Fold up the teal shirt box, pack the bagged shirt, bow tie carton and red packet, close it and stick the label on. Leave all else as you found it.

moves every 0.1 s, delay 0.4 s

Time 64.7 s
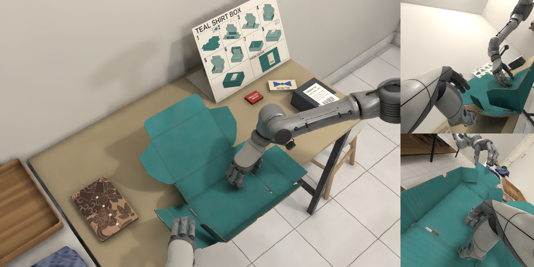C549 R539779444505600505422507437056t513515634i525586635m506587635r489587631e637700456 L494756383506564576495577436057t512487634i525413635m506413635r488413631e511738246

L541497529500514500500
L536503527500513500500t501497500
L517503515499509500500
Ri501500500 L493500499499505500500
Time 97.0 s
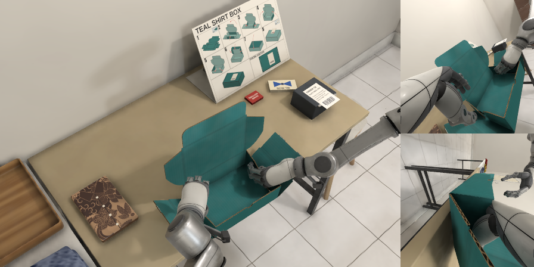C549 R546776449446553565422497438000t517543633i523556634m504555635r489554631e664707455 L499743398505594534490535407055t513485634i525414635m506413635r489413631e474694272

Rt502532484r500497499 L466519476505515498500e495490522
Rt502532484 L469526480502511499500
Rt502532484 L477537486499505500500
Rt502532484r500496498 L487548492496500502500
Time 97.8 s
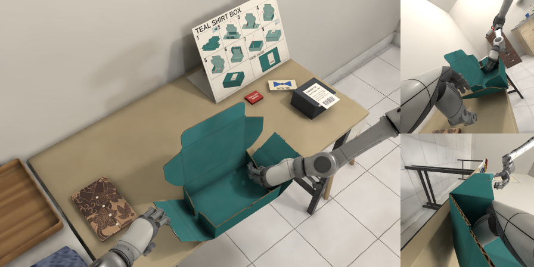C549 R546776449446553566422497438000t517543633i523556634m504555635r489555631e664706455 L472755382524586546460552424055t513485634i525414635m506413635r489413631e470673278

Rt501532484
Rt501532484
Rt501532484
Rt500532484
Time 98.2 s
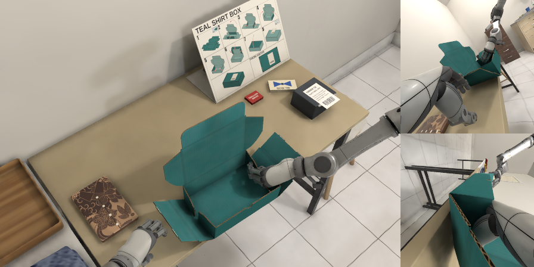C549 R546776449446553566422497438000t517543633i523556634m504555635r488555631e664706455 L470769380522588542461548421055t513485634i525414635m506413635r489413631e470679281

Rt500532484
Rt500531484
Rt500531484
Rt500531484
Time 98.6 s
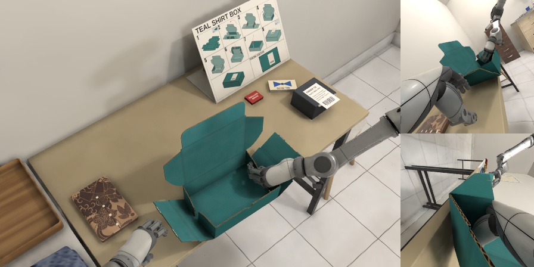C549 R546776449446553566422497438000t517543633i523556634m504555635r488555631e664706455 L470769380522588542461547421055t513485634i525414635m506413635r489413631e470679281

Rt500531484 L502498502501501500500
Rt500531484i498483491 L507494510506503497500
Rt500531484 L512491520512505493500
Rt499531484i497484492 L514490525514506491500
Rt500532484i496489495 L515489525514506492500
Rt500533484i495492497 L518487524511506494500e502514522
Rt500533484m501490495 L521484522507505496500
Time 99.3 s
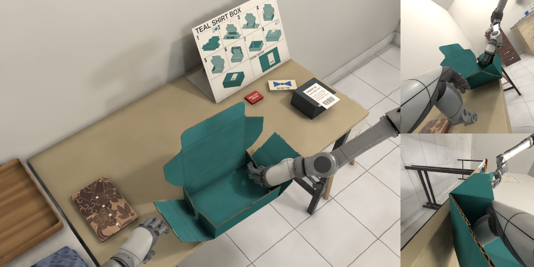C549 R546776449446553566422497438000t517542633i526556634m504555635r488555631e664706455 L472767383526585546460553425055t513485634i525414635m506413635r489413631e470680282

Rt500532484i496488494 L524481521503505498500
Rt499530485i496484492m501488494 L525482519501506499500
Rt499530485m500488493 L526486519500506500500
Rt499530485 L528491520500505500500i500499500
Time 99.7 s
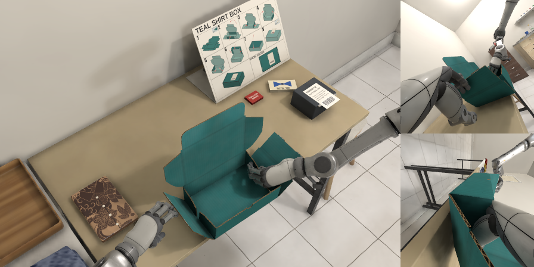C549 R546776449446553566422497438000t517543633i526557635m504555635r488555631e664707455 L478762394539572558460569440055t513485634i525414635m506414635r489413631e471689289

Rt499530485m501488493 L528496521498506502500
R501505500t499531485m503490495 L526501520496509505500
Rt499531485m502490494 L520505517493510508500e503488536
Rt499530485m499488493 L516509514490510510500i501497501
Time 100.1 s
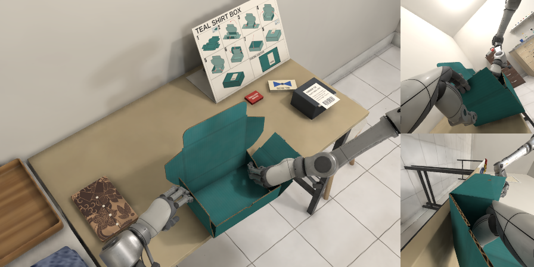C549 R546776449446553565422497438000t517543633i526557635m503555635r488555631e664707455 L489756402544571555457571444055t513485634i525414635m506414635r489413631e471687295

Rt499530485 L512510511489509511500
Rt499531485m501489494 L509512509489509512500i501496501
Rt499531485 L507513508490509513500
Rt499530485 L506513508491509513500
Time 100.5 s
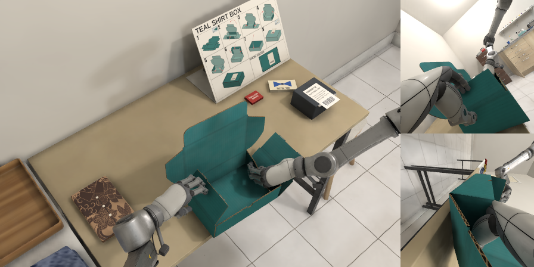C549 R546776449445553565422497438000t517543633i526557635m505555635r488555631e664707455 L497756409545576546447565446054t513485634i524416635m506414635r489413631e471685306

Rt499530485 L504508505494506509500
Rt499530485 Li500501500
Rt499530485
Rt498530485 L500500499
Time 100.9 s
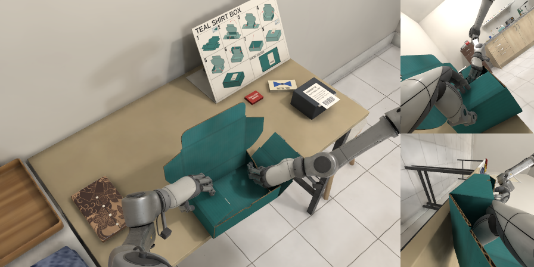C549 R546776449446553565422497438000t517543633i526557635m504555635r488555631e664706455 L501763413535590526428544446056t513485634i525412636m506414635r489413631e474678319

Rt498530485 Lt500498500i499502500m501501501r500502500
Rt498530485 L501501501t501495500i500505499m500504500r500505500
Rt498530485 L501503502499500500500m500505500
Rt498530485 L501507502497500503500t501495500i500505500m500505500r500505500
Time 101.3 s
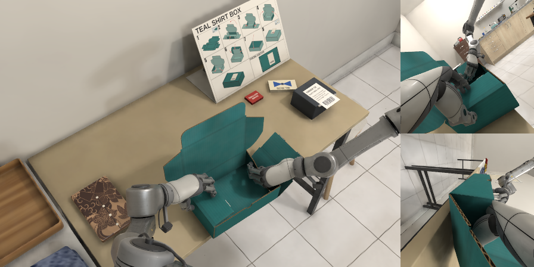C549 R546776449446553566422497438000t517543633i525557635m504555635r488555631e664706455 L501764414531593522424538447056t513485634i525413636m506413635r489413631e475675325

Rt498530485 L501511501495500507500t500501500i500505500m500505500r500505500
Rt498530485 L501513501493500511500i500505500m500505500r500505500
Rt498530485i496484492 L502514500492500513500t500501500i500501500m500501500r500504500
Rt498530485 L501514500490500515500t501492499i499504499m500501499
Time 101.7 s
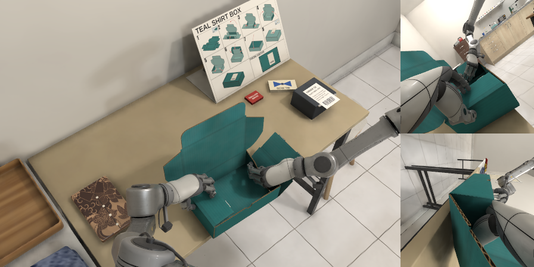C549 R546776449446553566422497438000t517543633i525557634m504555635r488555631e664706455 L501765414531593521424537447049t513482634i525417635m506415635r489417631e476676325

Rt498530485m501488493 L502515500489501516500t501491499
Rt498530485i495485493 L502514501489501516500t501492499m500502499r500501500e515486529
Rt498530485m502489494 L501513501490500516500t500496499i500503500m500502500e516490527
Rt498530485i496484492 L500508500491500514500t500497500i500503500m500502500e514490522
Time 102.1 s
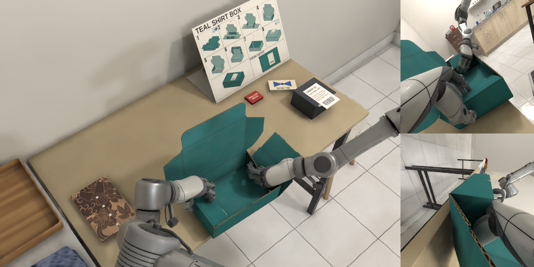C549 R546776449446553566422497438000t517543633i526557634m504555635r488555631e664706455 L501771414516598511419519444046t513482634i525421635m507418635r489423631e477672330

Rt498530485i498481490 L500503500493500510500t500497500i500503500m500502500e510494515
Rt497530486i497482491m500487493 L499501499499500503500t500498500i500503500m500502500r500501500
Rt497530486i496485493 L498501498504500495500t500498500i500503500m500502500
Rt497530486i496483492 L495501495507500489500t500497500i500504500m500502500
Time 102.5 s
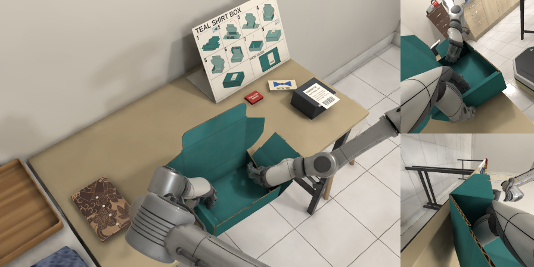C549 R546776449446553565422497438000t517543633i523557634m504555635r488555631e663706455 L500777414494600495418492443035t515473633i524423635m507420635r489424631e483666341

Rt498531485i495487494m502489494 L494500495509500486500t500498500m500502500
Rt498531485i494489495 L494499496510500486500t500498500r500501500
Rt498532484i494491496 L494499496510500486500t500497499i499506499m500502500
Rt498531485i496485493m499487493 L494499496509499487500t500496499i499507499m500503500
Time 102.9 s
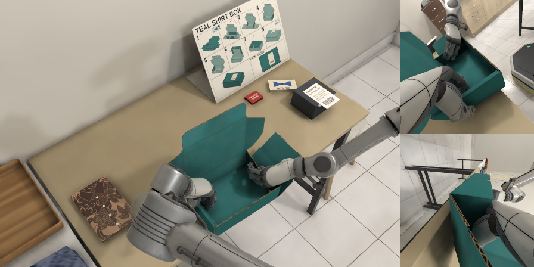C549 R546776449447553566421497438000t517542633i527556634m503554635r488555631e663706455 L500777413493600495418491443031t515471633i525425635m507422635r489425631e483666342

Rt498530485i496483491m498486492 L495499497507499489500t500496499i499508499r500501500
Rt498530485i496484492m499487492 L496498498504500494500t500496499
Rt498531485i495486493m502489494 Lt500495499i499509498m500504499r500502500
Rt498532484i494492496m502492495 Lt500494499i499510498
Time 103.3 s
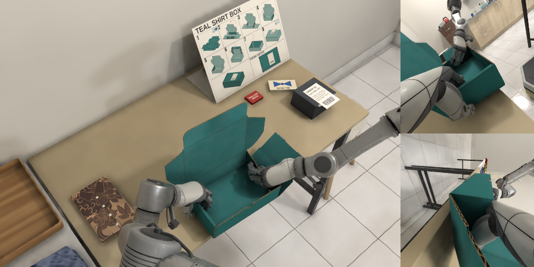C549 R546776449446553565422497438000t517543633i525557635m508555635r488555631e664706455 L499777412513599508418515444027t516468633i525425635m507424635r489425631e478677331

R500499500500500500500t498532485i495489495m502491495 L500499500500500500500t500494499i499511497m500505499r500502499
Rt498531485i495486493m499488493 Lt500493498i499512497m500506499r500503499
Rt498530486i495484492 L500499499t500490497i499512497
Rt498530486 Lt500488497i499512497r500501500
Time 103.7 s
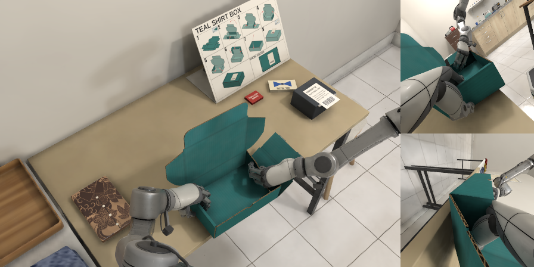C549 R546776449446553566422497438000t517542633i527555634m505554635r488554631e664706455 L499777412520597513420524445023t516464632i525425636m507425635r489425631e477683327

Rt498530486i498481491m497485492 Lt501487496i499512497r500501500
R501500499t498531485i500480489m497486491 Lt501485495i499513496m499505498
Rt498531485 Lt501484495i499514496m499506498r500502500
R501502500502500502500t498531485i499482490m499487492 L499499499501500500500t501483495i498515496m500507498
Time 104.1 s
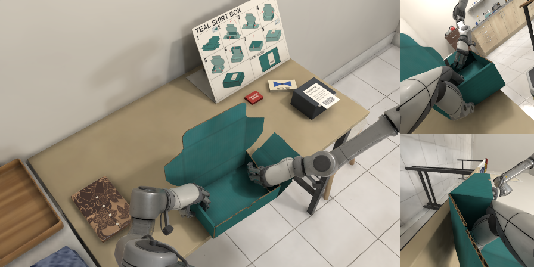C549 R546776449447554565421497438000t517542633i521556634m508555635r488555631e663705455 L498777412520597512420523445021t516465633i525427636m507427635r489427631e477682327

R503504500503499503500t498532485i498484492m499488493 L498498498t501482494i498516496
R504505500t498532485m501489494 L498497497501500500500t501481494r500503499
Rt498532485i497486493m503492496 Lt501481493i498518495m499508497r500504499
R502506500502499502500t504534483i495485493m501490495r501496498 Lt501481493i498519494m499509497
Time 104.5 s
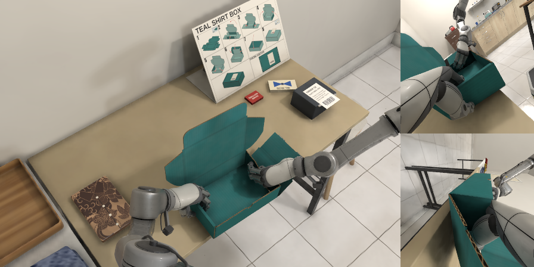C549 R546776449446553565421497438000t517542633i523555634m506554635r488554631e664706455 L498777412520597513420523445021t516464633i525428636m506427635r489427631e477682326

Rt504534482i496485492 Lt501480492i498520493
Rt504534482i499483491 Lt501479492m500510497r500504499
Rt504534483m501489494 Lt501478491i498520494r500504499
Rt504533483i502483492 L499500500t501478491i498519494
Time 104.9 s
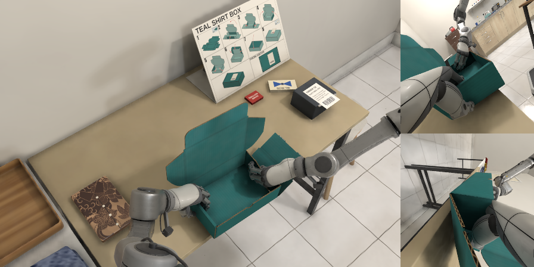C549 R546776449447553566421497439000t517542633i524555634m507555635r488555631e664707454 L498776411520597514420524445019t517463633i525427636m506427635r489427631e476682326

Rt504533483 Lt501477490
Rt504533483 Lt502474489i497521493m500510497r500503499
Rt504533483 Lt502473488i497521493
Rt504533483 Lt502472487i497522492r500503499
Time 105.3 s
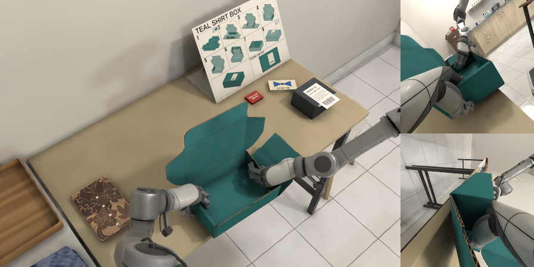C549 R546776449447553566421497438000t517542633i522556634m504555635r489555631e664706455 L498776412520597514420524445016t517461632i525430635m507429635r489429631e477682326

Rt504533483 Lt502471486i497522492m499510496r500503500
Rt504533483 Lt503470486
Rt504533483 Lt502470485
Rt504533483 Lt502470485m500508497r500503500
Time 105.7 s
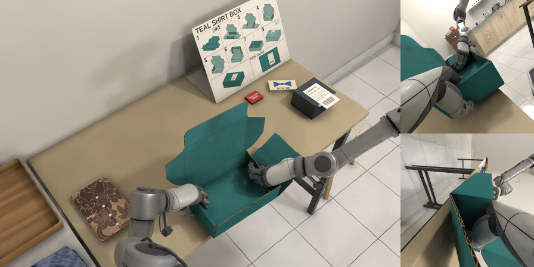C549 R546776449447553566421497439000t517542633i524556634m505555635r489555631e664706455 L498776412520597514420524445012t517460632i525432635m507432635r489431630e477682326

Rt504533482 Lt502470485i499519493m500507498r500503499
Rt504532484i498484492 Lt502471485r500503499
R503503500504500503500t502516494i499492497m501495498r500498499 Lt500478490i499514495m499504499
R503501502504502503500t500499500i501500500m500499500r500501500 Lt499484494i498510497m500502500r500501500
